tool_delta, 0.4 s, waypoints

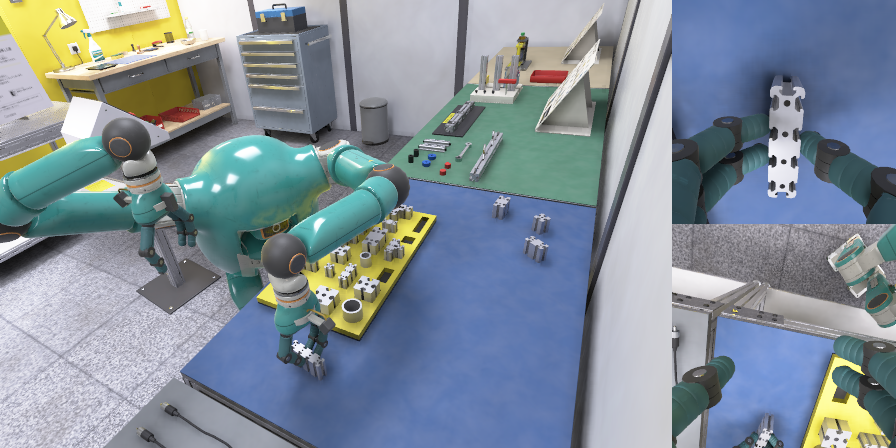R -367 444 632, 1 100 0, 26 0 97, 67, tips 0 -43 146, 12 41 147, -12 41 147. L -121 615 504, 1 100 -1, -66 0 -75, 17, tips 0 18 145, 12 -17 146, -12 -16 146. Base. Camera 655, -6 55 84, 99 11 0

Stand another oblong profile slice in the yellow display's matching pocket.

R500500500500500500501t500500500i500500500 L500500492500500500483t500487495i500511497m500511497 B500500500
